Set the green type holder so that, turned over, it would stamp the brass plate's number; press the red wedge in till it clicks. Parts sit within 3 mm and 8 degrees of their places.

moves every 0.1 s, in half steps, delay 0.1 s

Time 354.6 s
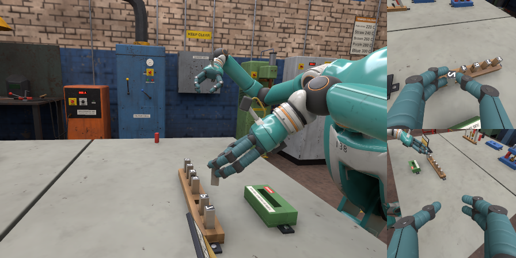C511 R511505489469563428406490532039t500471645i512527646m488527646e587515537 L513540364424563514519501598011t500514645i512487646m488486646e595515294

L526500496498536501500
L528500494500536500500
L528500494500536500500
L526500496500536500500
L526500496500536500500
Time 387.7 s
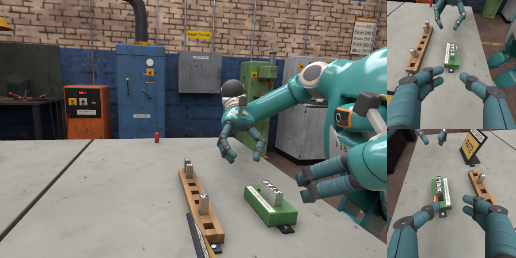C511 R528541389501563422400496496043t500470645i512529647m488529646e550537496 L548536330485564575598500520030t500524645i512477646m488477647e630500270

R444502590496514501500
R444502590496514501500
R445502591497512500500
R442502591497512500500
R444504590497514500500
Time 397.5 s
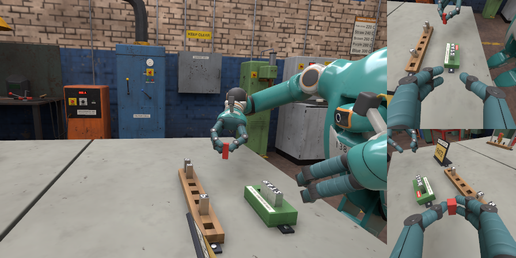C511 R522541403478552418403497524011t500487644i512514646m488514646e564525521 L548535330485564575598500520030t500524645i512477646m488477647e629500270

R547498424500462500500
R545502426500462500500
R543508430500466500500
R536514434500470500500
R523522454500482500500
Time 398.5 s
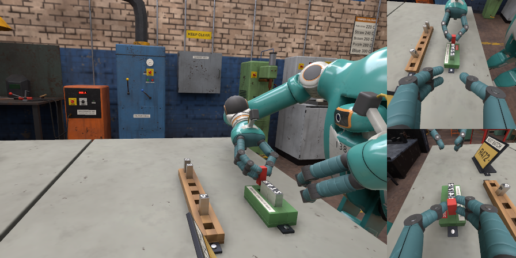C511 R538547377512553416401497484011t500487644i512514646m488514646e549534497 L548535330485564575598500520030t500524645i512477646m488477647e629500270

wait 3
R500500500500502500500
R500502497
R502504496499504498500
R503506493499504498500
R503508493500504500500
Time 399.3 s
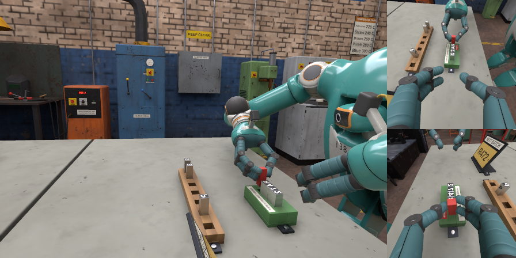C511 R538548377511552415401498486011t500487644i512514646m488514646e549536497 L548536330485564575598500520030t500524645i512477646m488477647e629500270

R501508494500504500500
R500508497
R500508500
R500510500
R500510500
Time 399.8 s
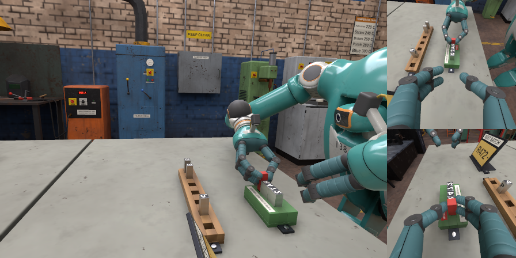C511 R538550376509552415401498488011t500487644i512514646m488514646e550537496 L548535330485564575598500520030t500524645i512477646m488477647e629500270

R500510500t500516493i500485494
R500508500
hold
hold
hold
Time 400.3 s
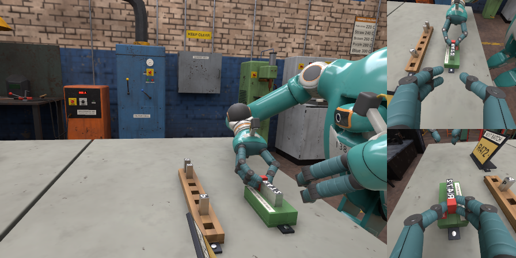C511 R538552376509552415401498488011t500486644i512514646m488514646e551538496 L548535330485564575598500520030t500524645i512477646m488477647e629500270

R500502500t500508497i500493497m500493498
Rt500501500i500499500m500499500
R500502500t500499500i500502500m500502500
R500498500t500498500i500503500m500503500
R500488500
R501474502
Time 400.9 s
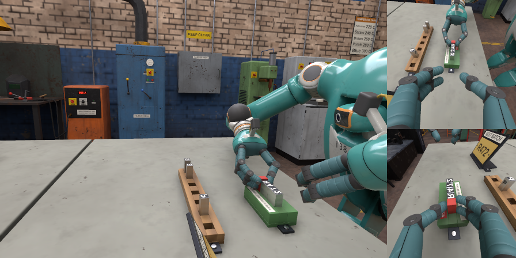C511 R538552376509552415401498488016t500484645i512516646m488517646e551537496 L548536330485564575598500520030t500524645i512477646m488477647e629500270

R511462502504498499500i500501500
R520458500509494499500t500498500i500501500
R522476499512494499500
R517498500509494499500t500498500i500501500
R510504500504496499500t500498500m500501500
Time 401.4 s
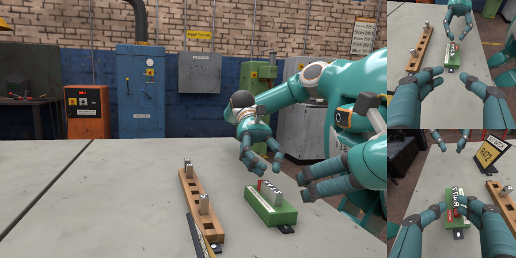C511 R542545376512557419401499485019t500482645i512518646m488518646e546533494 L548535330485564575598500520030t500524645i512477646m488477647e630499270

hold
hold
hold
R500502500
R500506500
R500508500
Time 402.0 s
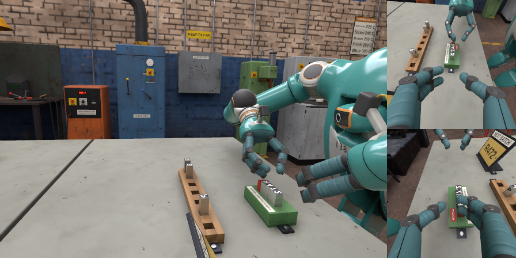C511 R543546376513558420401500483021t500480645i512518646m488518647e546533494 L548535330485564575598500520030t500524645i512477646m488477647e629500270

R500510500
R500512500
R500512500
R501516502
R501518502
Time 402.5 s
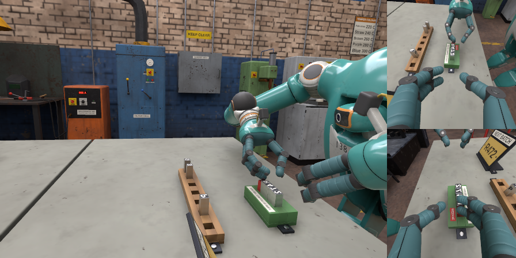C511 R543547376513558419401499484020t500480645i512518646m488517645e547534494 L548535330485564575598500520030t500524645i512477646m488477647e630499270

R501522502
R501526502m500503502
R501530502
R504534502m500504503
R500500500502500499500
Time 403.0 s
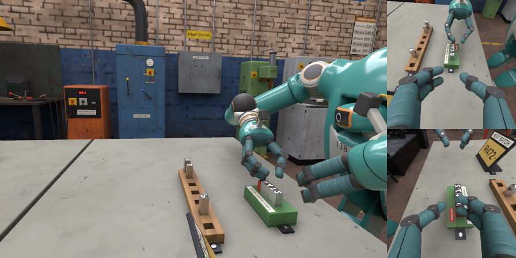C511 R543547376512556418401497484020t500481645i512518646m488516644e548534495 L548536330485564575598500520030t500524645i512477646m488477647e629500270

R501500502505500496500m500505504
Rm500504503
L500498500
hold
Rm500504502
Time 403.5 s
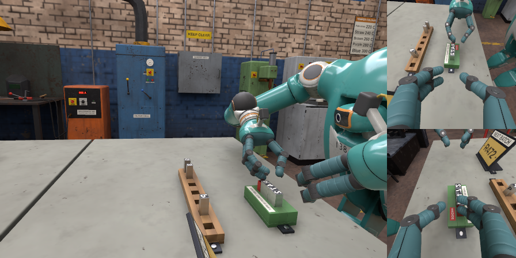C511 R543547376512558419401498484021t500481645i512518646m488518647e547534495 L548536330485564575598500520030t500524645i512477646m488477647e629500270

R502502499500500497500t500495500i500505500m500510501
R502492499502500496500t500486500i500514500m500521500
R500476500t500484500i500516500m500527499
R497452507i500513500m500515499
R494434519t500494500m500502499
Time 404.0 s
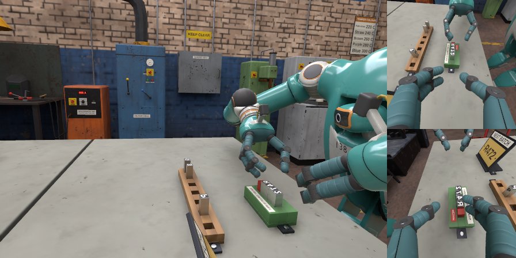C511 R543543376513558420401500484051t500467645i512531647m488538647e546532494 L548536330485564575598500520030t500524645i512477646m488477647e630500270

R492434543m500495499
R488442563
R488450568
R487458564m500499500
R490472544
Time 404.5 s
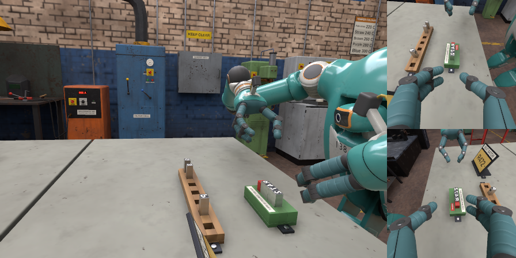C511 R540527391513558420401500484055t500464645i512535647m488536646e546521504 L548536330485564575598500520030t500524645i512477646m488477647e630500270

R494482526
R498494511
hold
hold
hold
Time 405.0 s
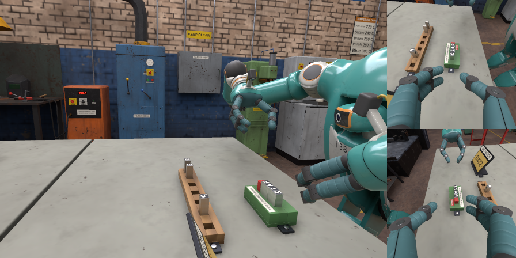C511 R539523396513558420401500484055t500464645i512535647m488536646e549518510 L548536330485564575598500520030t500524645i512477646m488477647e630500270

hold
hold
hold
hold
hold
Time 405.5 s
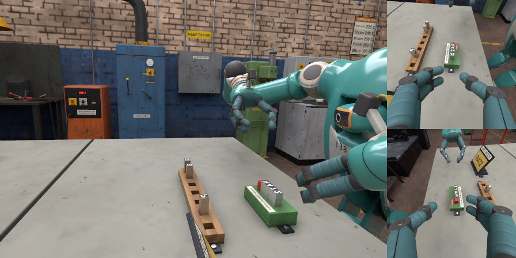C511 R539524396513558420401500484055t500464645i512535647m488536646e549518510 L548536330485564575598500520030t500524645i512477646m488477647e630500270

done
